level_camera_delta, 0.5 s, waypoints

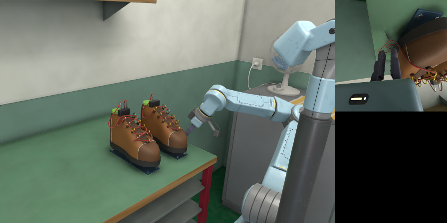R 109 490 1063, -49 85 18, -35 0 -94, 13. Base. Camera 563, 2 36 93, 100 -5 0

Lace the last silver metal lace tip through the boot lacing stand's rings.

R475559519500496500500 B500500500
